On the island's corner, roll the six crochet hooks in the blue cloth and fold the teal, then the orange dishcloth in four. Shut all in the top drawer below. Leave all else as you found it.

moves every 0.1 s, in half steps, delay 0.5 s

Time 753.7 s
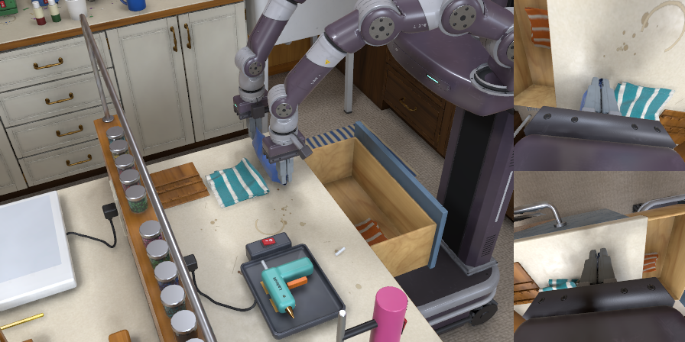C540 R486738569501600500593499538006e528629589 L504737523501600500407500463006e554632526

hold
hold
hold
hold
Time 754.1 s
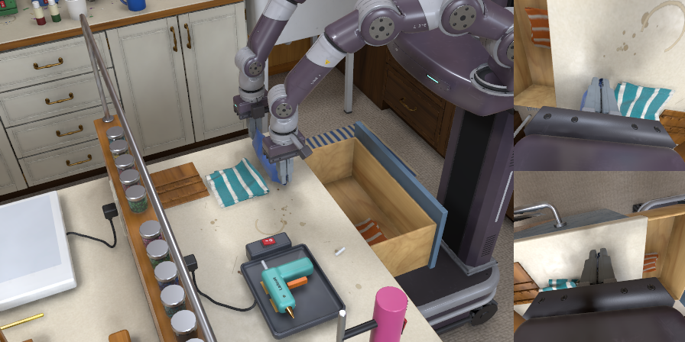C540 R486738569501600500593499538006e528629589 L504737523501600500407500463006e554632526

hold
hold
hold
hold
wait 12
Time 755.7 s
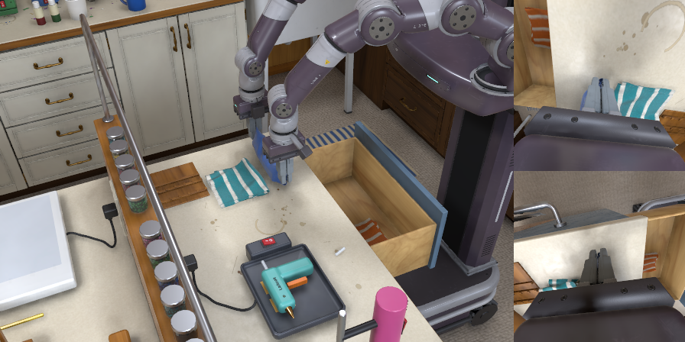C540 R486738569501600500593499538006e528629589 L504737523501600500407500463006e554632526

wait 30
R510492500497500505500 L513492500499500506500
R520484499495500509500 L523484500499500511500
R527480499496500511500 L526480500500500513500
R527482499496500511500 L526482500499500511500
R524486498495500509500 L526484497499500511500
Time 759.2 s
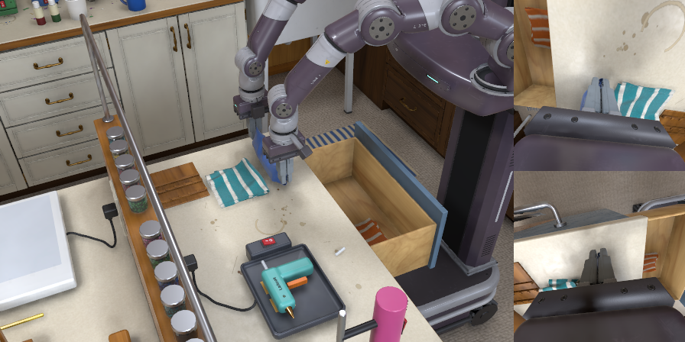C540 R486738569501600500593499538006e528629589 L504737523501600500407500463006e554632526

R523486497495500509500 L524486498500500510500
R523488497495500509500 L524488498500500510500
R526488497495500509500 L527490499499500511500
R529492497496500511500 L529490497499500511500
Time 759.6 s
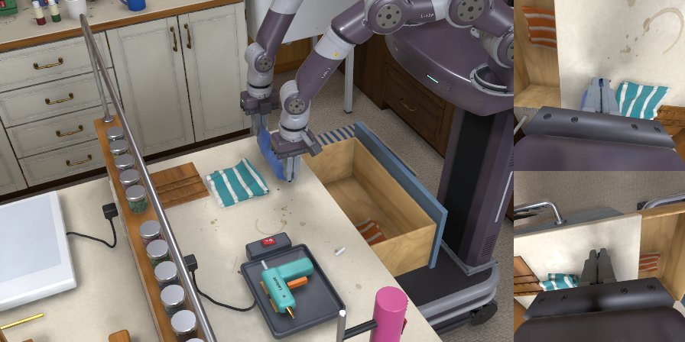C540 R490735569493600497592508537006e531622589 L508734523492600499408492463006e558624526

R529494497496498511500 L529492497499500511500
R529496497495498509500 L529496497499500511500
R530496496493500508500 L529498497499502508500
R531496493492500506500e522496502 L530498496499502508500e504494499
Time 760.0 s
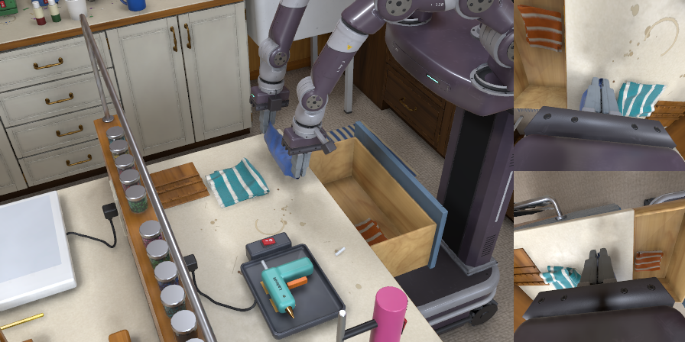C540 R495733568486599493592515537006e535616589 L513732522484599499408484463006e562618526

R531496493492498506500 L532496495498500510500
R532498495493498508500 L533496497498500510500
R535496495492498506500 L535496495498500510500
R533496494492498506500 L535498495498500510500
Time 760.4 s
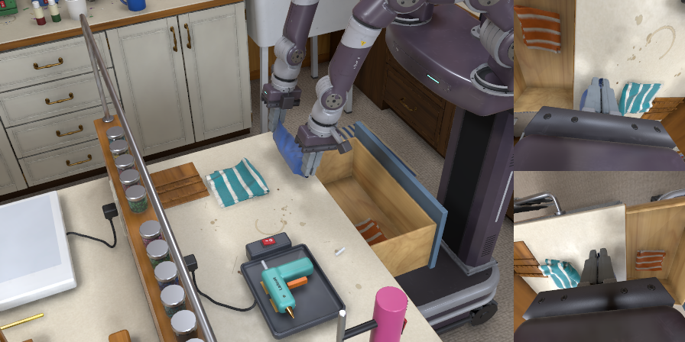C540 R500732568480597489590523537006e538614589 L519731522477597498410477463006e565615526

R532498492492500506500 L532498495499500508500
R532500495495500507500 L529498495499500508500
R532498495495498507500 L530498496498500510500
R529496495493498508500 L530498496498502510500
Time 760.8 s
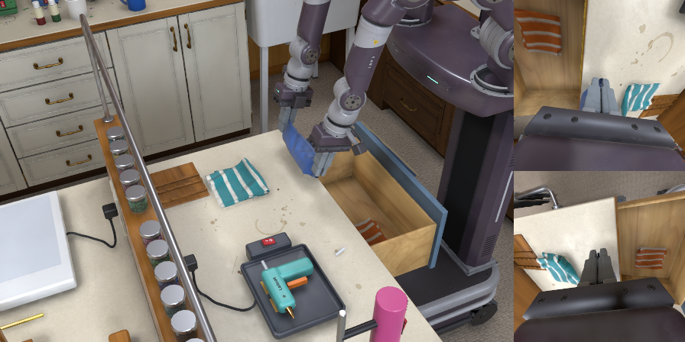C540 R508732567474595484588530536006e545612590 L526731521469595497412470464006e569612525

R527498496493500508500 L527498496498502507500
R527500496495500504500 L526500497498500507500
R527502496497498503500 L526502497
R527504496497498503500 L527504496498500504500
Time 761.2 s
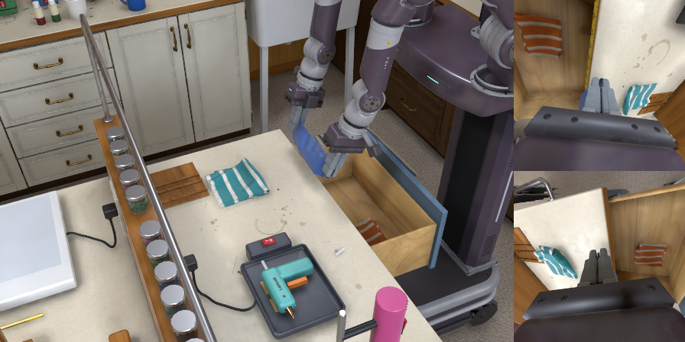C540 R514731566469593480586536535006e549612589 L532731519463593495414463465006e572611524

R527508499497498503500 L529508497498500504500
R527512499496498501500 L529512497498500504500
R526514497494500502500 L527514499498500504500
R526518497497500503500 L524516498498500504500
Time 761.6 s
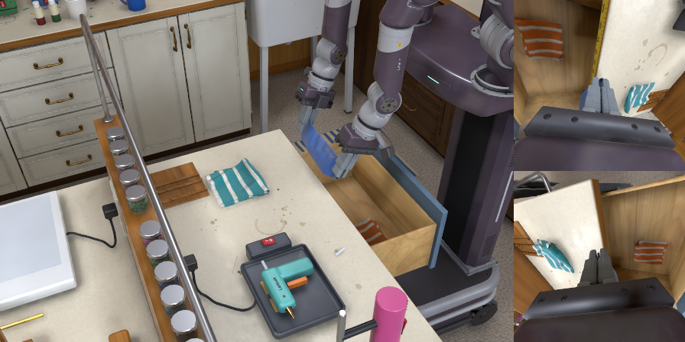C540 R519732565466591476585540534006e551612588 L537731519458591494416459466006e574611523

R524518498497498503500 L523518497498498504500
R522520498497498503500 L522520498497498503500
R517520499497500503500 L517520499495500504500
R514522499497500503500 L513520500498500504500
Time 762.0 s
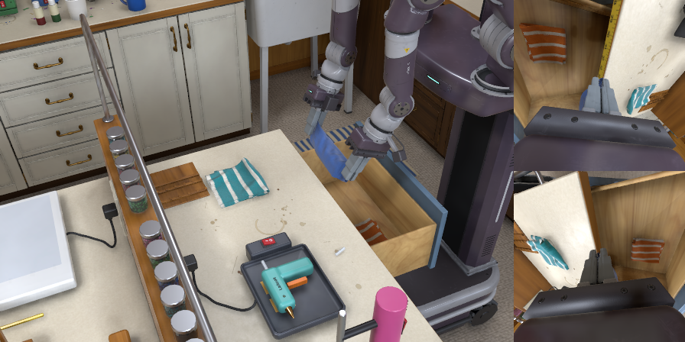C540 R525734564465590473584543534006e553614586 L544734518456589493417456466006e574613522

R509522498495498504500 L508520501498500504500
R504524499 L506522501
R503524500501502502500 L503524500498500501500
R503526500 L503528500
